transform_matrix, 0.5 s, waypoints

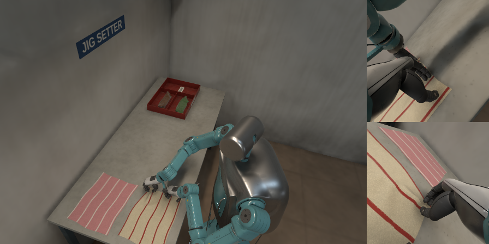R 505 -134 14, 0 0 -100, 96 -26 0, 14, tips 16 34 122, 21 63 124, 4 65 124. L 371 -81 15, 1 -1 -100, -84 53 -1, 41, tips 15 -18 124, 21 -74 125, 4 -75 125. Base. Camera 428 683 1292, -8 -75 -66, -100 5 6
right matrix: 0.264 0.965 0.002 0.505 0.965 -0.264 0.002 -0.134 0.002 0.001 -1.000 0.014; gripper: 0.014; thumb: 0.016 0.034 0.122; index: 0.021 0.063 0.124; middle: 0.004 0.065 0.124
left matrix: -0.535 -0.845 0.011 0.371 -0.845 0.535 -0.006 -0.081 -0.001 -0.013 -1.000 0.015; gripper: 0.041; thumb: 0.015 -0.018 0.124; index: 0.021 -0.074 0.125; middle: 0.004 -0.075 0.125
base: 0.000 0.000 0.000

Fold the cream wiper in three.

right matrix: 0.264 0.965 0.000 0.506 0.965 -0.264 0.001 -0.134 0.001 0.000 -1.000 0.010; gripper: 0.019; thumb: 0.016 0.030 0.125; index: 0.021 0.065 0.125; middle: 0.004 0.064 0.126
left matrix: -0.534 -0.845 0.010 0.372 -0.845 0.534 -0.004 -0.080 -0.002 -0.011 -1.000 0.011; gripper: 0.042; thumb: 0.016 -0.019 0.125; index: 0.021 -0.076 0.125; middle: 0.004 -0.076 0.125
